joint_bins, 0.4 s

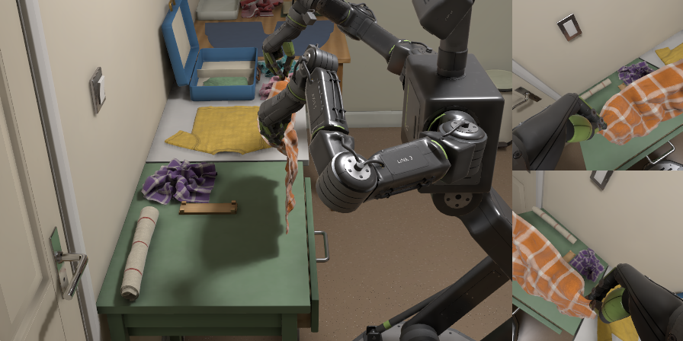R joints 104 64 -67 118 88 -98 50, 412 -257 1123, -10 0 -100, 99 7 -10, 0, tips 14 35 123, 23 45 124, 6 46 125, -10 43 56, -22 42 51. L joints 97 41 -63 121 82 -95 77, 412 83 1107, -11 -21 -97, -99 9 9, 0, tips 15 -50 123, 24 -46 124, 5 -53 127, -10 -43 56, -22 -42 51. Torso joints 384. Base. Camera 398 1498 1828, 4 -87 -50, -100 -3 -3

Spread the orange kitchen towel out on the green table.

140 91 122 148 141 117 185 0 128 130 128 128 128 128 128 128 128 128 128 128 128 128 128 122 182 149 148 161 124 101 0 128 130 130 129 127 129 128 127 129 128 128 128 128 128 128 128 128 128 128
